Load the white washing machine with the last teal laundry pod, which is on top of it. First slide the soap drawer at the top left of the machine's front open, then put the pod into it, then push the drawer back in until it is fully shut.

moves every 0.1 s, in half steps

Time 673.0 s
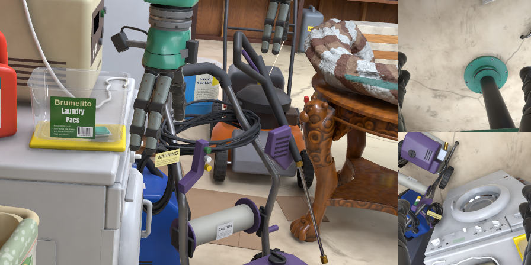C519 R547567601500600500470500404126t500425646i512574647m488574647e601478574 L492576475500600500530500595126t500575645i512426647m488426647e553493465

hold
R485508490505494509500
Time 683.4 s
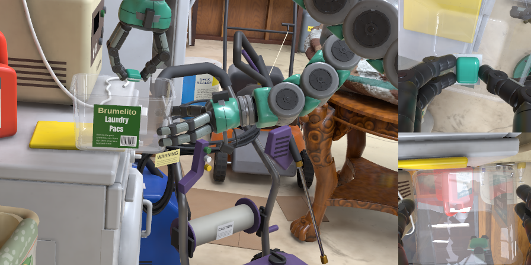C519 R490602551403522489511500401119t500432646i512567647m488569647e582537589 L474573543482598512596514525024t500524645i512483646m488483646e539517503

L500436500505500509500t500496499m500503499
L502464499503500505500i500504499
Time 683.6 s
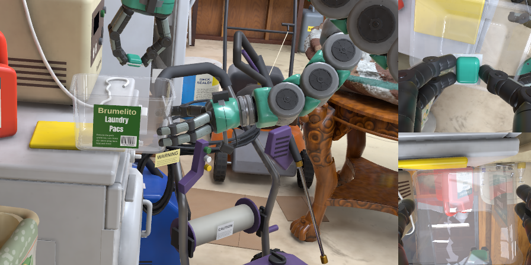C519 R490602551403522489511500401119t500432646i512567647m488569647e582537589 L474567543479597514595517525024t500524645i512483647m488483646e540514502

L500488500t500496499m500503499
L500498500t500497499m500502499
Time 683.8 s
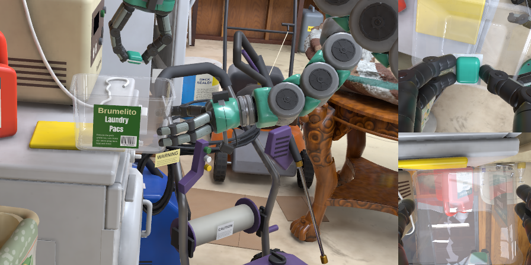C519 R490602551403522489511500401119t500432646i512567647m488569647e582537589 L474566543479597514595517525025t500525645i512483647m488483646e541513502

Li500503499
R496498502
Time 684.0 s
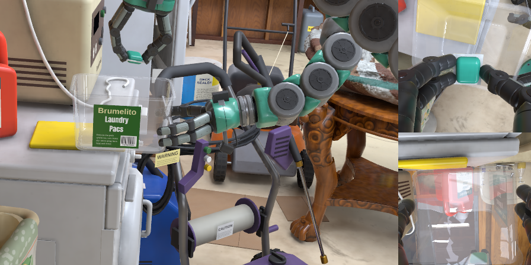C519 R490602551403522489511500401119t500432646i512567647m488569647e582537589 L474566543479597514595517525025t500525645i512483647m488483646e541513502

R473498514 Lt500494498i500504498m500503499
R450500529 Lt500493498i500505498m500504499
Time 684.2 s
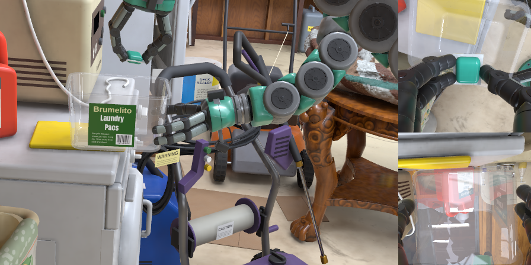C519 R486602552403522489511500401119t500432646i512567647m488569647e581537589 L474566543479597514595517525025t500525645i512482647m488483646e541513502

R438500537e479512516 Lt500492498i500506498
R438500537e479514516 Lt500491498i500507498m500506499
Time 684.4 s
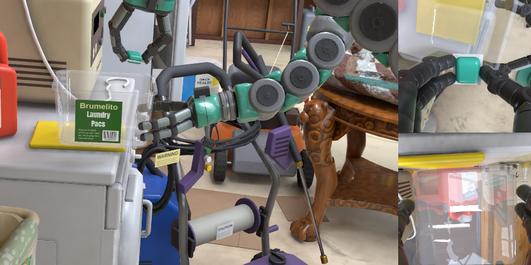C519 R479602557403521489512500401119t500432646i512567647m488569647e578538591 L474566543479597514595517525025t500525645i512482647m488483646e541513502

R439500539e477512512
R445504533e477514508 Lm500506498
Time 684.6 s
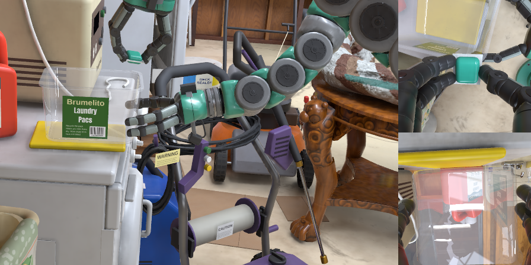C519 R473602561403521489512500401119t500432646i512567647m488569647e576539592 L474566543479597514595517525024t500524645i512482647m488483647e541513502

R459504526500502500500 Lt500493498
R477506512 Lt500495498i500506498m500504498
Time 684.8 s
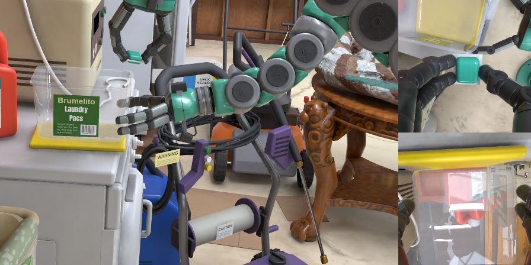C519 R469603562403522489512500401119t500432646i512567647m488569647e574541593 L474566543479597514595517525024t500524645i512483647m488483646e541513502

R490506507501502497500t500525503i500475504m500478503 Lt500496499i500505499m500503499
R496508502500500496500t500519503i500481503m500483503 Li500504499
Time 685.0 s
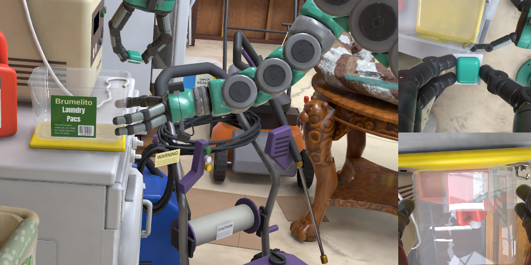C519 R468604563403523489511500401119t500431646i512567647m488568647e573541593 L474566543479597514595517525025t500525645i512483647m488483646e541513502

R498504501500500496500t500506502i500494502m500495502 Lt500495499
Rt500500501i500501500m500501500
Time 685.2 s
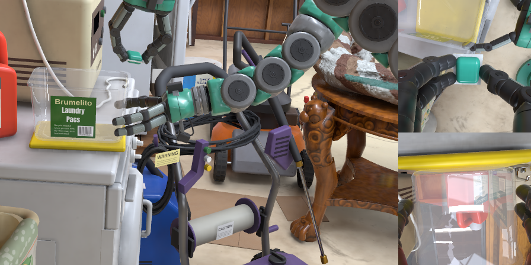C519 R468604563404524489511500401121t500430645i512567647m488569647e573541592 L474566543479597514595517525025t500525645i512483647m488483646e541513502

Rt500500501i500502500m500502500
Rt500500501i500502500m500502500
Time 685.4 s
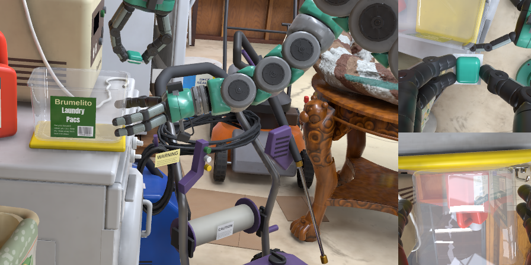C519 R468604563404525489511500401125t500428646i512569647m488571646e573540592 L474566543479597514595517525025t500525645i512483647m488483646e541513502

Rt500499500i500502500m500502500
Rt500498501i500503501m500503501
Lt500496499
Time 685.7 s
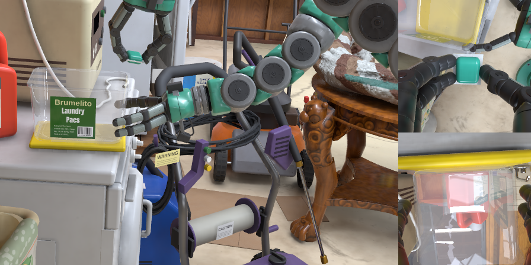C519 R468604563404525489511500401126t500428646i512570647m488573646e573540592 L474566543479597514595517525025t500525645i512482647m488483646e541513502

Ri500501500 Lm500503500
Rm500499500
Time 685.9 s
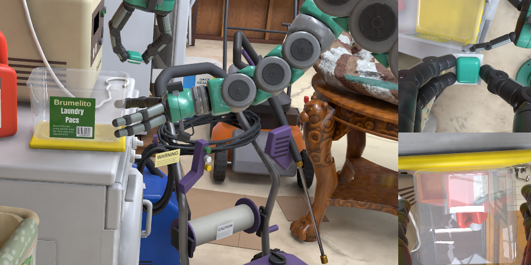C519 R468604563404525489511500401126t500426646i512573647m488575647e573540592 L474566543479597514595517525025t500525645i512483647m488483647e541513502

Lt500495499
hold
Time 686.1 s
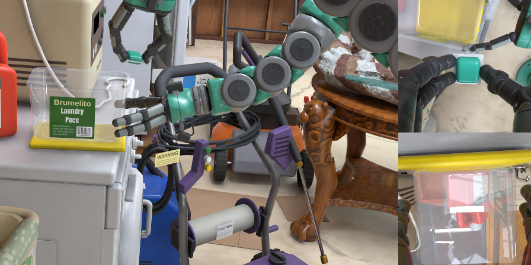C519 R468604563404525489511500401126t500426646i512572647m488574647e573540592 L474566543479597514595517525025t500525645i512482647m488483647e541513502

Lt500497499i500503499m500502499
hold
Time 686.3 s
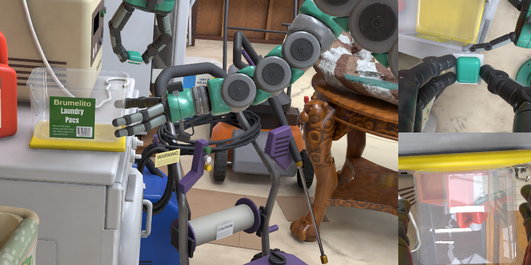C519 R468604563404525489511500401126t500426646i512572647m488574646e573540592 L474566543479597514595517525026t500525646i512482647m488483647e541513502

Lt500498499
R507500501 Lt500496499
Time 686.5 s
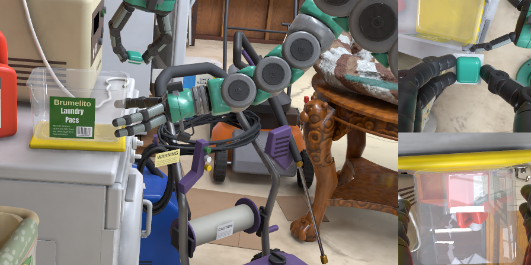C519 R468604563404525489511500401126t500426646i512572647m488574646e573540592 L474566543479597514595517525026t500526645i512482647m488483647e541513502

R539502504 Lt500494499i500504499m500503499
R569504506i500501500e543498534 Lt500492498i500505499m500504499
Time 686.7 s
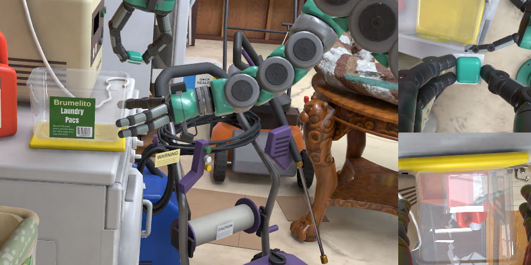C519 R470604563404525489511500401126t500426646i512572647m488574646e575540593 L474566543479597514595517525026t500526645i512482647m488483647e541513502

R570518508496500502500t500499499
R556540504489500501500i500502500 Lt500494498i500505498
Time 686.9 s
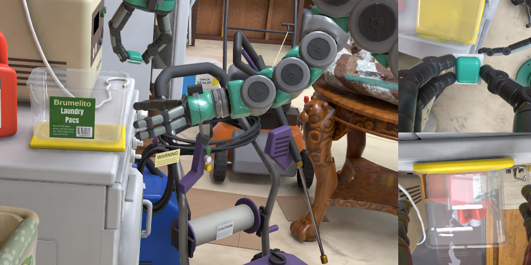C519 R479605564403524490510499401126t500426646i512573647m488574646e579541597 L474566543479597514595517525026t500525645i512482647m488483647e541513502

R543550500479500502500i500501500 Lt500495499m500503499
R534548496468500503500t500502499i500497500m500497500 Lt500496499i500504498
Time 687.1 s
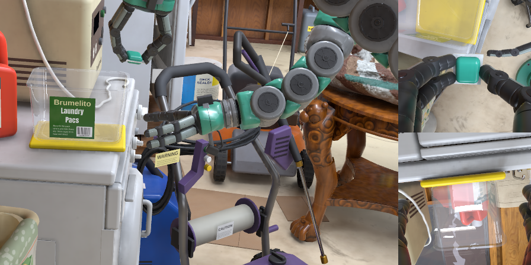C519 R484611564403523488510492401126t500425646i512574647m488574646e581547602 L474566543479597514595517525025t500525645i512482647m488483647e541513502

R523544492454502504500t500508500i500491500m500491500e524596550 Lt500497499
R515544490444504505500t500512500i500488500m500488500e516596539
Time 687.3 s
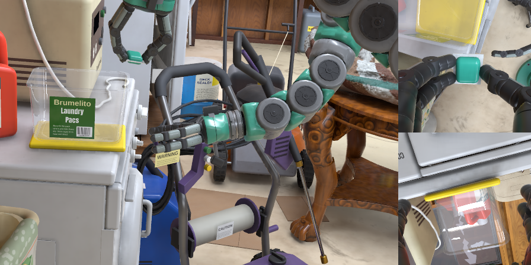C519 R487614564403520486510481402126t500427646i512572647m488572647e584557607 L474566543479597514595517525026t500525645i512482646m488483647e541513502

R511542487440504507500t500511500i500489500m500489500e497580520 Lt500495499i500504499
R509540484438502506500t500509500i500489500m500489500e480566506 Lt500493498i500505499m500504499
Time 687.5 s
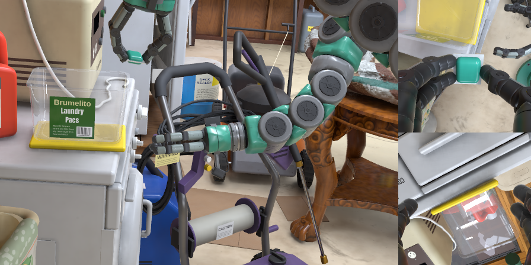C519 R488619563402515484509460409112t500435646i512564647m488564647e584566609 L474566543479597514595517525026t500526645i512483646m488483647e541513502

R507540483438502506500t500506500i500489500m500489500e485570501 Lt500491498
R508540485438504506500t500505500i500489500m500489500e481570494 Lt500492498m500505498
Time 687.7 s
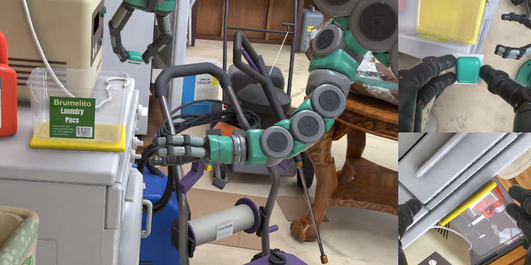C519 R489623561402509482509440421101t500440646i512558647m488558647e582573609 L474566543479597514595517525026t500525645i512482647m488483647e541513502

R508540485438504506500t500505500i500489500m500489500e474568484 Lt500493498i500506498
R509542482436504507500t500507500i500489500m500489500e478572480 Lt500495498i500506498m500504498
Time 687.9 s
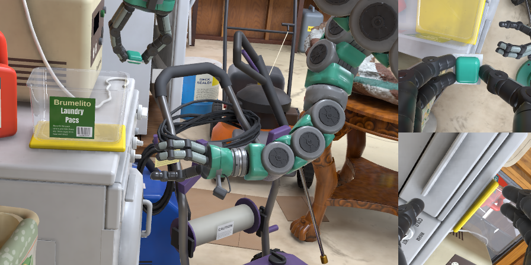C519 R490627559402503482509423437091t500443646i512551647m488551647e579580608 L474566543479597514595517525025t500524645i512482647m488483647e541513502

R509542482436504507500t500508500i500489500m500488500 Lt500496499i500505499m500503499
R508540485436506507500t500509500i500489500m500488500 Li500504499
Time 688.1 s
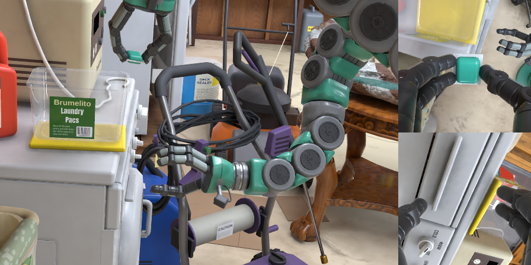C519 R491632557401495484511408463078t500448646i512543647m488543647e577588606 L474566543479597514595517525025t500525645i512483647m488483646e541513502

R508540485436506507500t500509500i500488500m500488500e469560453 Lt500494499i500505499m500504499
R507538483441504504500t500509500i500488500m500488500 Lt500493498i500505498
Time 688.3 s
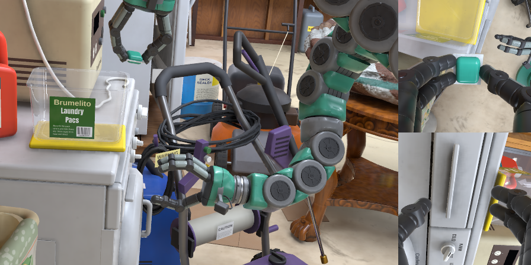C519 R492636556401489487513402485066t500453646i512537647m488536647e575595602 L474566543479597514595517525025t500525645i512482647m488483646e541513502

R505522488463504504500t500509500i500488500m500488500
Rt500509500i500494500m500495500 Lt500495499
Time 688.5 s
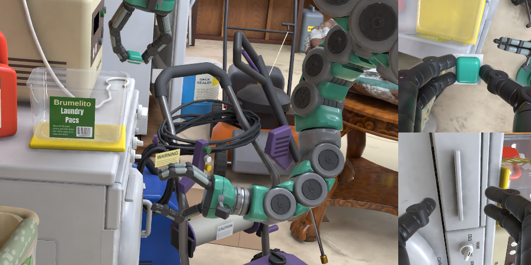C519 R492639554401487489513401499057t500457646i512531647m488531647e573599598 L474566543479597514595517525025t500525645i512482647m488483647e541513502

R499502498t500511500i500494500m500495500
R499502498500500500500t500512500
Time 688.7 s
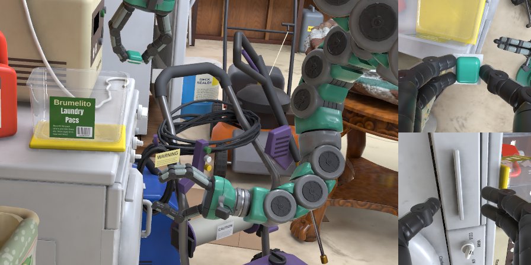C519 R492639554401486491514401501045t500464646i512527647m488527647e573599597 L474566543479597514595517525025t500525645i512483646m488483646e541513502

Rt500502499i500498499 Li500504499m500503499
Rt500507498i500493498m500493498 Lt500495499
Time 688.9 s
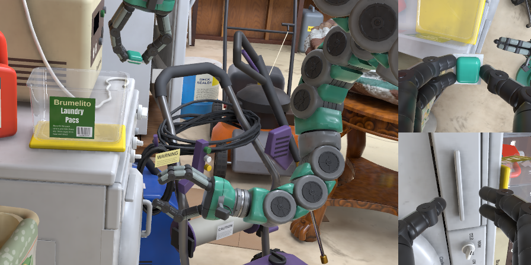C519 R492639554401486491514401501037t500470646i512524647m488525647e573599597 L474566543479597514595517525025t500525646i512483646m488483646e541513502

R497500499t500504500i500499500m500499500
R475500500t500505499i500498499m500497499
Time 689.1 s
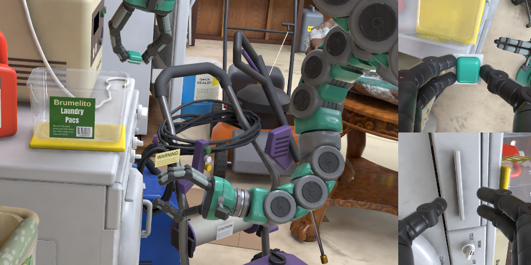C519 R492639554401486491514401501034t500471645i512522646m488522646e572599597 L474566543479597514595517525025t500525646i512482647m488483646e541513502

R450502499t500509498i500495499m500495499 Lt500496499
R443502499t500500501i500502500m500501500
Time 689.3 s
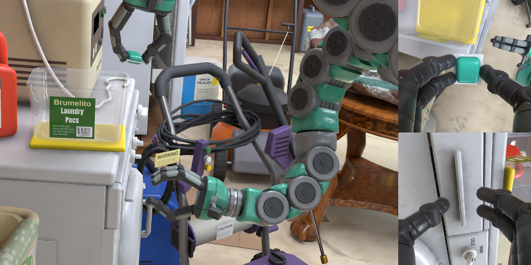C519 R487639554402486490514401502029t500475645i512521646m488521646e569597593 L474566543479597514595517525025t500525646i512482647m488483646e541513502

R447500499t500500501i500503501m500503501e459478456
R461498498e465480464
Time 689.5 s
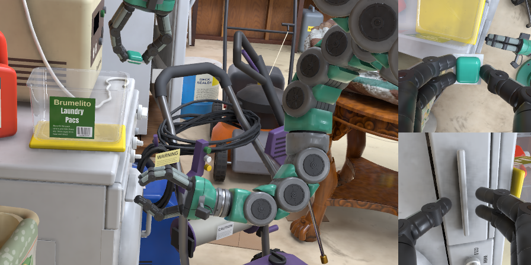C519 R482640554402486490514401501027t500476645i512520646m488520646e565595589 L474566543479597514595517525026t500525646i512482647m488483646e541513502

R475496500
R488498502
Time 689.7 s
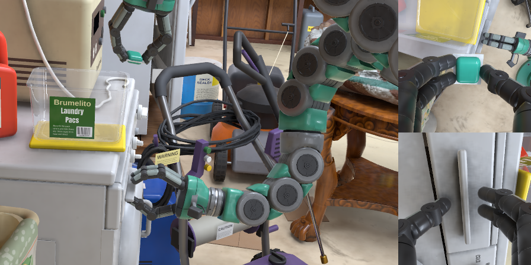C519 R478640553401486490514401501030t500476645i512523647m488523647e563594587 L474566543479597514595517525026t500525646i512482647m488483646e541513502

Rt500501500i500498500m500498500
R494496501t500504501i500495500m500495500
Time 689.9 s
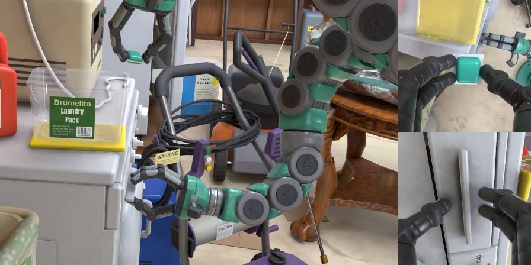C519 R478640553401487490513401501030t500476645i512523647m488523647e563594586 L474566543479597514595517525026t500525646i512482647m488483646e541513502

hold
Ri500495500m500495500
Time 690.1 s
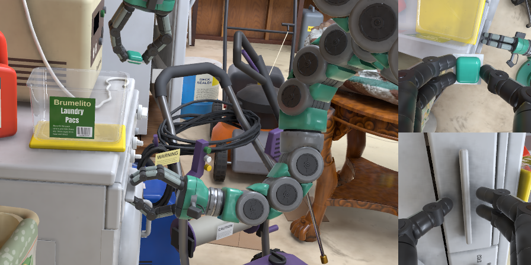C519 R478640553401487491513401501024t500479645i512520647m488520647e563594586 L474566543479597514595517525026t500525646i512482647m488483646e541513502

Rt500504500i500495500m500495500
Rt500505500i500495500m500495500
